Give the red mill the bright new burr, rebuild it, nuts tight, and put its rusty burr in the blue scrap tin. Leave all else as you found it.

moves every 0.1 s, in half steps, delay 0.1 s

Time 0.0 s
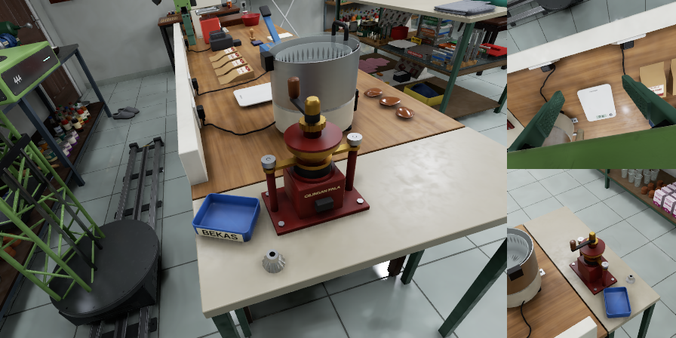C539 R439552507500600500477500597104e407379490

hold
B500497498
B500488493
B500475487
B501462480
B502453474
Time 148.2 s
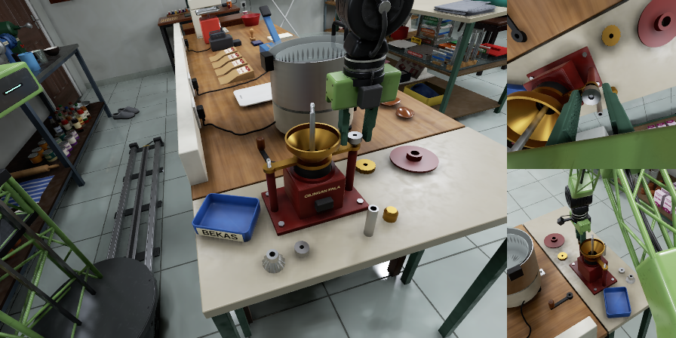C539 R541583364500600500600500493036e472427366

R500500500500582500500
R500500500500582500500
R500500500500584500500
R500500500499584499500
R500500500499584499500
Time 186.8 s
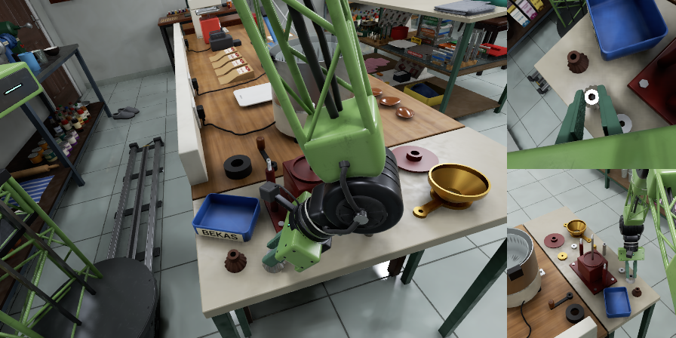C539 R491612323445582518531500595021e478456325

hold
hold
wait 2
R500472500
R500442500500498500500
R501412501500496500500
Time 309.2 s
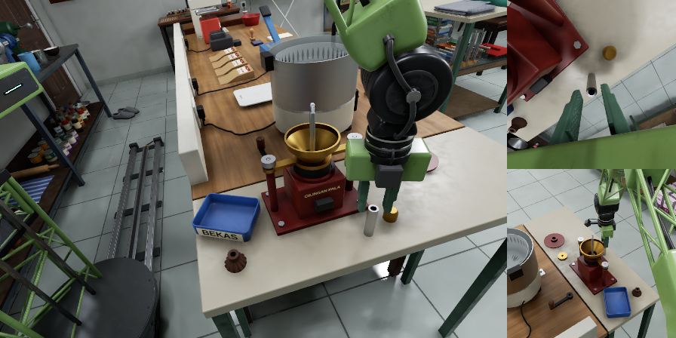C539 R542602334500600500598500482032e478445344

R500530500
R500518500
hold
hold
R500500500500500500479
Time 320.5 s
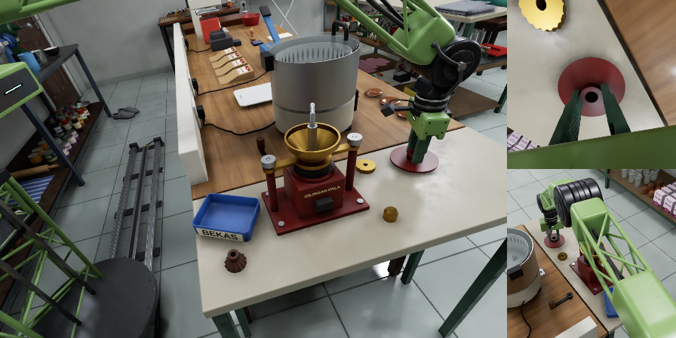C539 R587615385500600500514500599031e490489380

hold
hold
hold
R500474500
R497446500
R491414497500498500500
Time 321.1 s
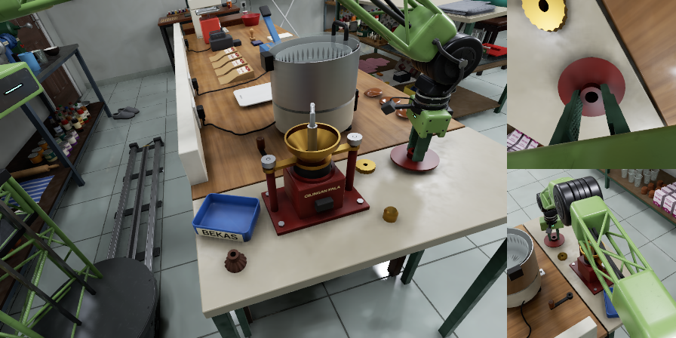C539 R587610385500600500515500599031e490484380

R486400495
R476392491500498500500
R466394487500498500500
R457398481500498500500
R450406477500496503500
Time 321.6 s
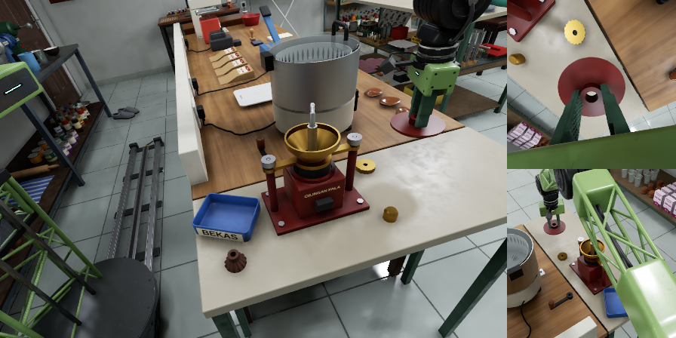C539 R580583382501600500512500599031e484455378

R440410474
R433416472500498500500
R427422470500498500500
R421428467
R417438466500498503500
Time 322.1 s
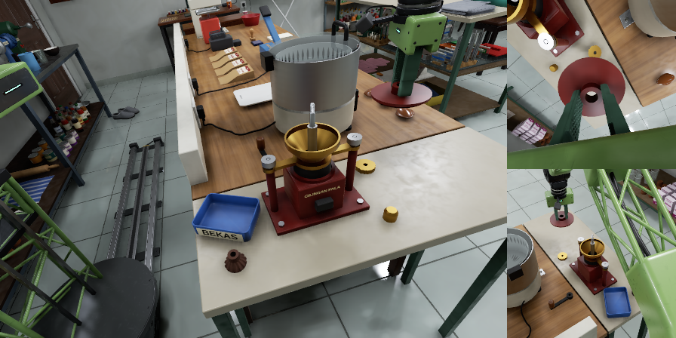C539 R561562375501600500510500600031e471425374

R413442464499496501500
R410450462
R405456460501498501500
R404466459501498501500
R403474460
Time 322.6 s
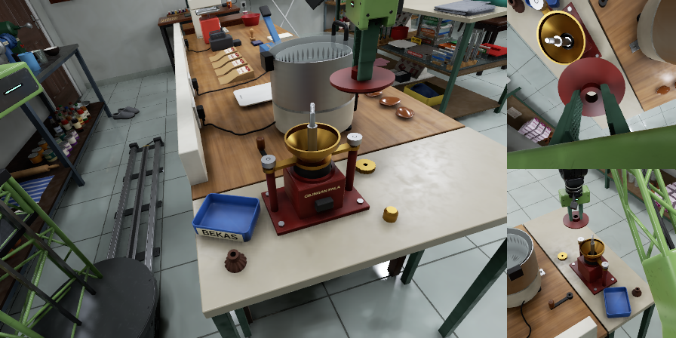C539 R537549365501600500507500600031e457402367

R407488462499498501500
R420500466
R447516478
R473528488
R490522496
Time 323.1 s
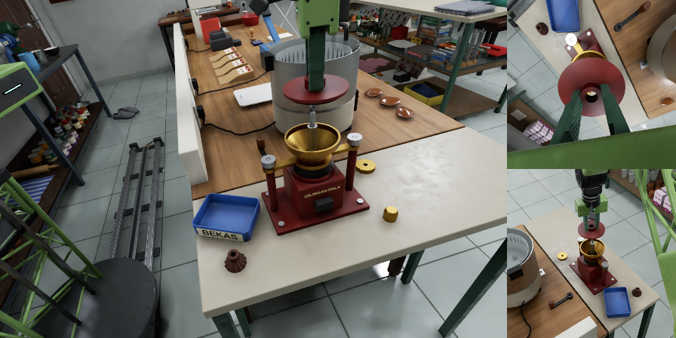C539 R519551358500600500507500600031e450395363

hold
hold
hold
hold
hold
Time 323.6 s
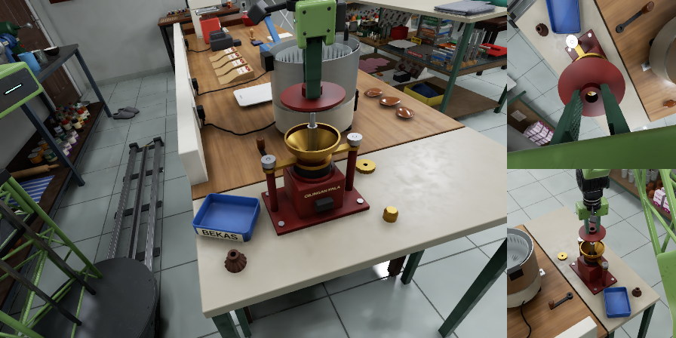C539 R519552358500600500507500600031e451395363

R501524499
R501548499
R501558499
R500546500
R499526501
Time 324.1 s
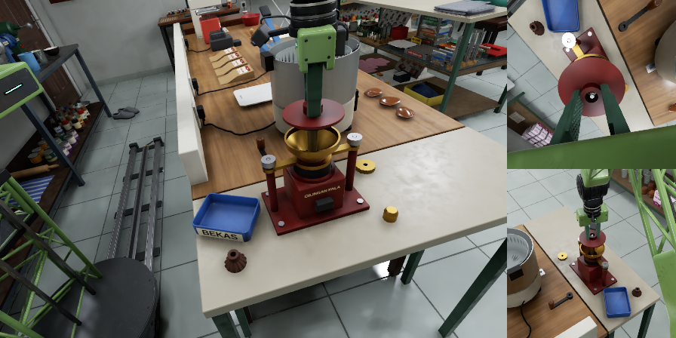C539 R519562358500600500507500600031e456402362

hold
hold
hold
hold
R500504500
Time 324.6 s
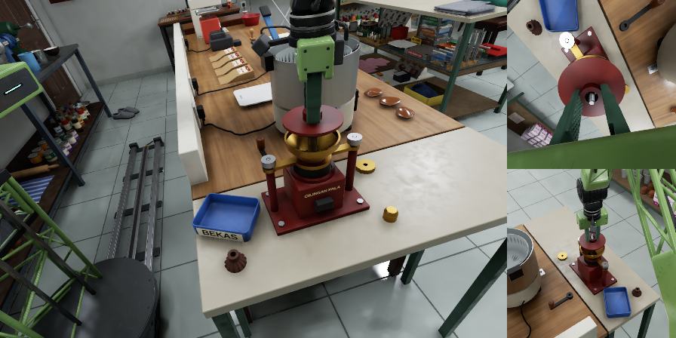C539 R519563358500600500507500600031e457403362

R500508500
R500510500
R500510500
R500510500
R500512500
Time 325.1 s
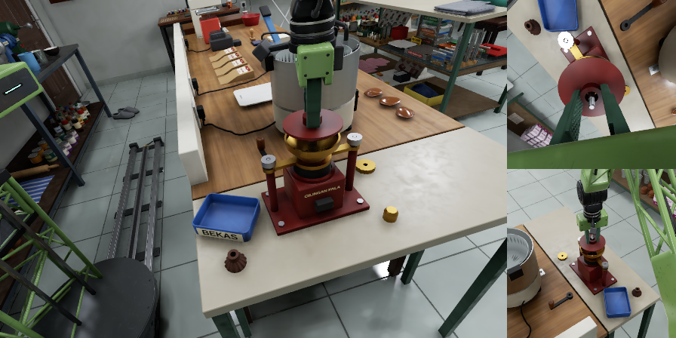C539 R519566358500600500507500600031e458405362

R500510500
R500508500
R500510500
R500512500
R500510500
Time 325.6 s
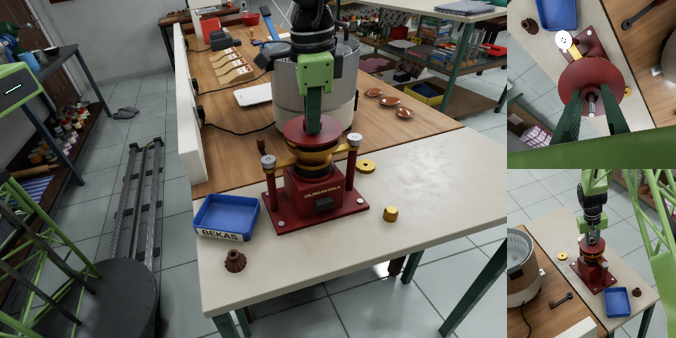C539 R519569358500600500507500600031e460407362

R500510500
R500510500
R500510500
R500506500
hold
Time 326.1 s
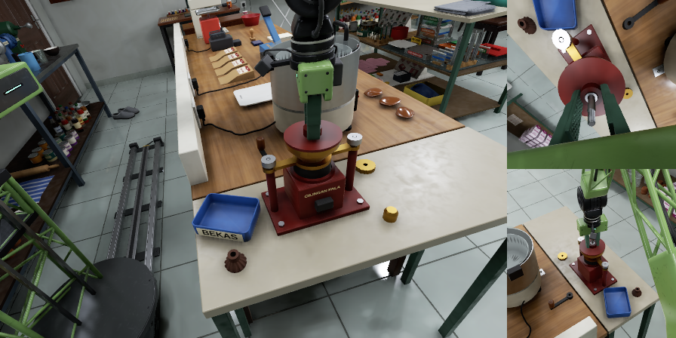C539 R519572358500600500506500600031e461409362

hold
R500500500500500500514
hold
hold
hold
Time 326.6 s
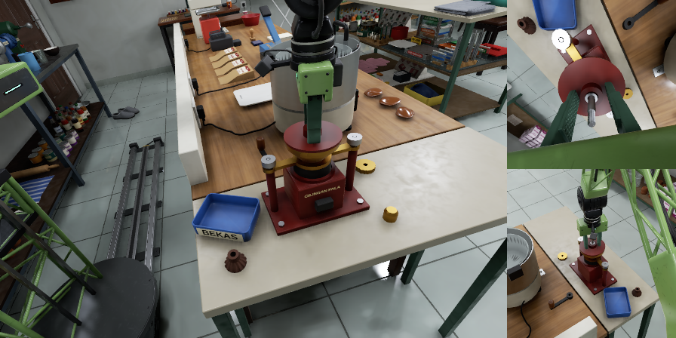C539 R519572358500600500506500600045e461409362

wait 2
R500474500
R500444500
R499422499
R501418501
R510434507
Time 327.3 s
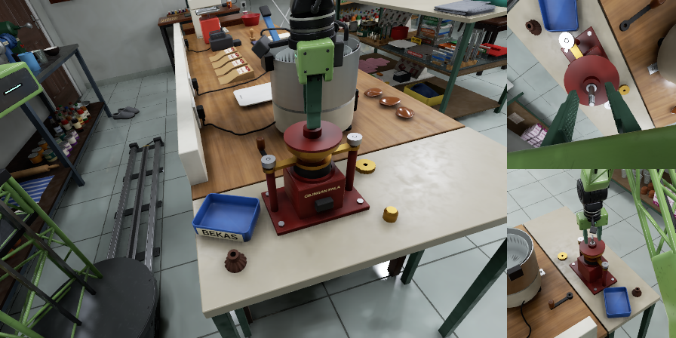C539 R519560358500600500507500600045e454399362

R520452514
R545478528
R564498543500502500513
R574522553
R577540553500502500500
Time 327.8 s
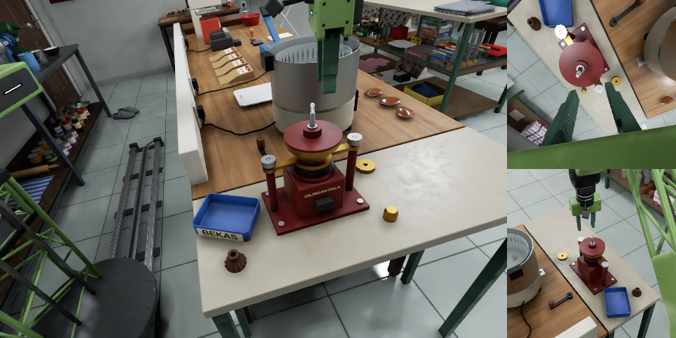C539 R530552365500600500507500600052e456402368

R574556547500504500500
R566566546
R558576541501504499500
R551584534
R542592528
